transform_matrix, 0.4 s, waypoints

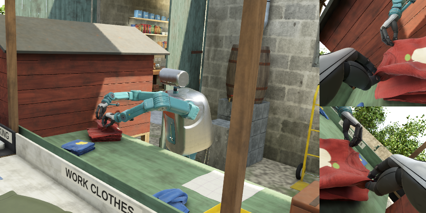R 643 -186 121, 28 37 -89, 53 71 46, 0, tips 17 42 123, 23 56 125, 4 53 124. L 630 24 122, 32 -44 -84, -50 68 -54, 0, tips 17 -42 122, 22 -57 125, 5 -56 124. Base. Camera 984 2136 718, -32 -93 -20, -95 31 6
right matrix: -0.801 0.532 0.276 0.643 0.599 0.708 0.374 -0.186 0.004 0.465 -0.885 0.121; gripper: 0.000; thumb: 0.017 0.042 0.123; index: 0.023 0.056 0.125; middle: 0.004 0.053 0.124
left matrix: -0.808 -0.497 0.318 0.630 -0.590 0.678 -0.439 0.024 0.003 -0.542 -0.841 0.122; gripper: 0.000; thumb: 0.017 -0.042 0.122; index: 0.022 -0.057 0.125; middle: 0.005 -0.056 0.124
base: 0.000 0.000 0.000

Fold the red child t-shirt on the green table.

right matrix: -0.779 0.560 0.281 0.624 0.626 0.696 0.350 -0.187 0.000 0.449 -0.893 0.165; thumb: 0.018 0.065 0.112; index: 0.019 0.037 0.118; middle: 0.005 0.048 0.121
left matrix: -0.775 -0.544 0.322 0.611 -0.632 0.663 -0.401 0.023 0.005 -0.514 -0.858 0.165; thumb: 0.018 -0.062 0.113; index: 0.020 -0.040 0.118; middle: 0.005 -0.051 0.122
